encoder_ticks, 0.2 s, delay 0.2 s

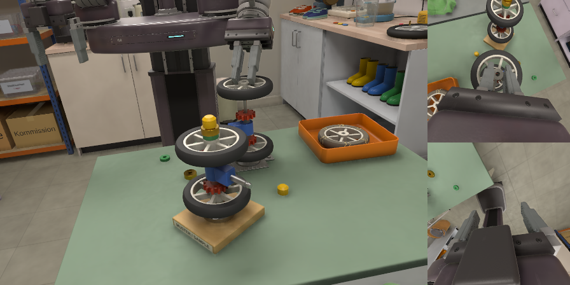R joints -6 3 25 119 0 34 7, 349 -156 261, 0 0 -100, 0 -100 0, 94. L joints 30 -4 56 117 126 33 14, 394 267 209, 63 -14 -76, -22 -97 0, 23. Torso joints 784. Camera 1057 308 394, -88 -16 -45, -13 99 -9
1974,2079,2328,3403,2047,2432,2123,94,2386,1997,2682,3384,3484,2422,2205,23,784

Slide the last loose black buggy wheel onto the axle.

1974,2079,2327,3403,2047,2432,2123,94,2387,2001,2696,3374,3496,2428,2191,10,784
